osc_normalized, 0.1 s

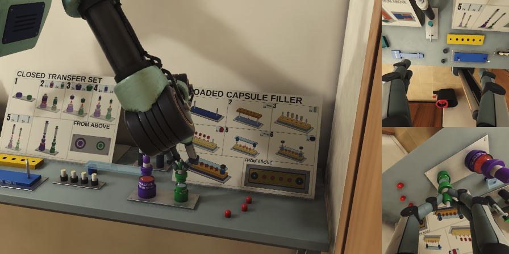R 366 -360 113, 25 -4 -97, 43 90 8, 6, tips 0 -12 144, 12 12 146, -12 12 146. L 409 363 316, 0 0 -100, 0 -100 0, 126, tips 0 75 145, 12 -74 147, -12 -74 147. Base. Camera -669 -622 604, 92 21 -34, 23 -97 2

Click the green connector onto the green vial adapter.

[-0.003, -0.001, -0.004, 0.000, 0.000, 0.000, 1.00, 0.000, 0.000, 0.000, 0.000, 0.000, 0.000, 0.000, 0.000, 0.000, -0.002, 0.003, 0.000, -0.003, -0.002, 0.000, -1.00, 0.000, 0.000, 0.000, 0.000, 0.000, 0.000, 0.000, 0.000, 0.000, 0.000, 0.000, 0.000]
